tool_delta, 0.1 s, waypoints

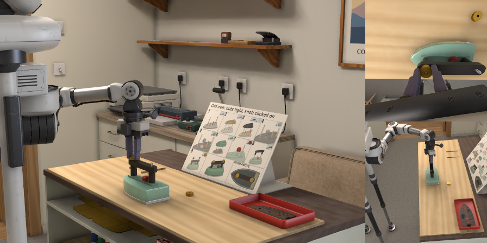R -168 442 1871, 0 100 -1, 77 0 -64, 25. Base. Camera 580, 0 17 99, 100 0 0

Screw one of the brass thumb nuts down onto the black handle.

R500500499500501559492 B500500500
